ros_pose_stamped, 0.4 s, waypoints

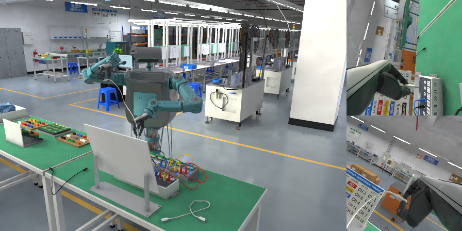R 560 -63 552, 46 21 -86, 88 -20 42, 0, tips 18 36 106, 18 58 108, 6 45 62. L 519 136 223, 53 25 -81, -62 76 -17, 0, tips 12 -38 124, 16 -58 125, 7 -45 63. Base. Camera 1989 888 832, -90 -32 -28, -33 94 1
right_pose: {position: {x: 0.5598, y: -0.0629, z: 0.5524}, orientation: {x: 0.733, y: 0.627, z: 0.253, w: 0.072}}
right_gripper: {position: 0.0001}
right_thumb: {thumb_x: 0.0178, thumb_y: 0.0360, thumb_z: 0.1058}
right_index: {index_x: 0.0184, index_y: 0.0575, index_z: 0.1075}
right_middle: {middle_x: 0.0065, middle_y: 0.0447, middle_z: 0.0624}
left_pose: {position: {x: 0.5188, y: 0.1357, z: 0.2232}, orientation: {x: -0.344, y: 0.887, z: 0.021, w: 0.306}}
left_gripper: {position: 0.0000}
left_thumb: {thumb_x: 0.0121, thumb_y: -0.0379, thumb_z: 0.1241}
left_index: {index_x: 0.0158, index_y: -0.0577, index_z: 0.1254}
left_middle: {middle_x: 0.0067, middle_y: -0.0450, middle_z: 0.0630}
base: {forward: 0.0000, left: 0.0000, turn_left: 0.000}

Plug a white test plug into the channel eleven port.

right_pose: {position: {x: 0.5720, y: -0.0654, z: 0.4979}, orientation: {x: 0.769, y: 0.600, z: 0.206, w: -0.069}}
right_gripper: {position: 0.0000}
right_thumb: {thumb_x: 0.0176, thumb_y: 0.0520, thumb_z: 0.0950}
right_index: {index_x: 0.0225, index_y: 0.0417, index_z: 0.0971}
right_middle: {middle_x: 0.0065, middle_y: 0.0447, middle_z: 0.0623}
left_pose: {position: {x: 0.6242, y: 0.1359, z: 0.1918}, orientation: {x: -0.340, y: 0.889, z: 0.021, w: 0.305}}
left_thumb: {thumb_x: 0.0180, thumb_y: -0.0626, thumb_z: 0.1129}
left_index: {index_x: 0.0212, index_y: -0.0322, index_z: 0.1137}
left_middle: {middle_x: 0.0066, middle_y: -0.0451, middle_z: 0.0630}
base: {forward: 0.0001, left: 0.0000, turn_left: 0.000}
